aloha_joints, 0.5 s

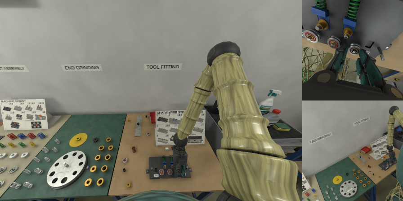R joints 122 26 1 137 -61 -18 60, 332 -278 938, -42 11 -90, -26 -97 0, 33. Torso joints 834. Base. Head -17 36. Camera 134 -26 1699, 78 -24 -58, -29 -96 0
[2.138, 0.460, 0.011, 2.392, -1.073, -0.322, 1.045, 0.29, 0.834, 0.000, 0.000, 0.000, -0.299, 0.621]

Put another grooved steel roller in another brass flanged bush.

[2.128, 0.456, 0.010, 2.388, -1.076, -0.313, 1.047, 0.21, 0.834, 0.000, 0.000, 0.000, -0.296, 0.621]
